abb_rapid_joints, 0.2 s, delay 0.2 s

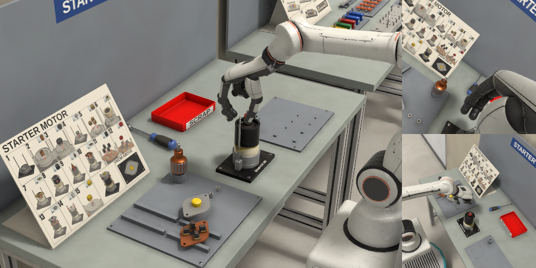R joints 4 -26 124 -9 53 -21, 484 4 228, 0 1 -100, 100 0 0, 29, tips 21 41 177, 34 91 178, 9 92 178, -14 57 94, -30 55 84. Torso joints 437. Base. Camera -232 1410 1109, 44 -74 -51, -86 -52 0
MoveAbsJ [4.3,-26.2,123.5,-9.5,53.4,-20.6], vmax, fine, tool0;
g_MoveTo 29.4;
Set_thumb [21.4,41.0,176.6];
Set_index [33.8,91.5,177.9];
Set_middle [9.0,91.9,177.7];
Set_ring [-13.9,57.0,93.9];
Set_little [-30.4,55.5,84.2];
Set_torso [436.8];
Set_base [0.0,0.0,0.0];

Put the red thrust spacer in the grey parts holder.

MoveAbsJ [19.3,-21.9,120.3,1.3,55.0,-41.1], vmax, fine, tool0;
g_MoveTo 29.5;
Set_thumb [21.5,41.3,176.7];
Set_index [33.5,91.1,177.6];
Set_middle [9.0,91.9,177.3];
Set_ring [-14.8,57.1,93.6];
Set_little [-29.8,55.5,84.5];
Set_base [0.1,0.0,0.0];
